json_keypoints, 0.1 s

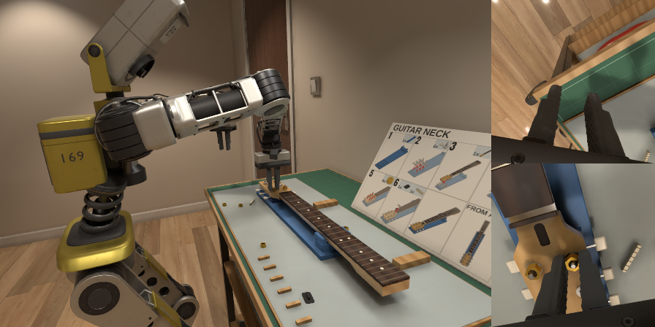R 477 -4 75, 0 0 -100, -98 20 0, 13. L 437 346 164, 0 1 -100, 60 -80 0, 25. Base. Camera 39 -797 402, 38 89 -26, 91 -41 -8
{"right": {"points": [476.8, -4.6, 195.4, 493.0, -7.8, 75.4, 460.5, -1.2, 75.4]}, "left": {"points": [436.9, 345.4, 284.1, 450.9, 328.1, 164.1, 424.0, 364.0, 164.1]}, "base": [0.0, 0.0, 0.000]}

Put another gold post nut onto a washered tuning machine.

{"right": {"points": [476.7, -4.5, 195.4, 486.6, -6.5, 75.4, 466.8, -2.4, 75.4]}, "left": {"points": [437.2, 345.4, 283.9, 451.1, 328.1, 163.9, 424.2, 364.0, 163.9]}, "base": [0.0, -0.1, 0.000]}
